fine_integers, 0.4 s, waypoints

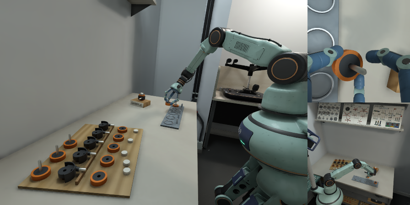R 499 -355 91, 42 41 -81, 87 -42 24, 44, tips 0 -34 147, 18 10 143, -29 18 147. Base. Camera 340 711 391, 23 -93 -29, -96 -26 9
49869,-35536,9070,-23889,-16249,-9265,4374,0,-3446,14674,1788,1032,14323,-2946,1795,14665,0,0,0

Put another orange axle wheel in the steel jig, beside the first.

45918,-40773,7870,-23658,-16622,-10416,2834,0,-2490,14430,1828,1101,14299,-2114,574,14260,-60,36,-3
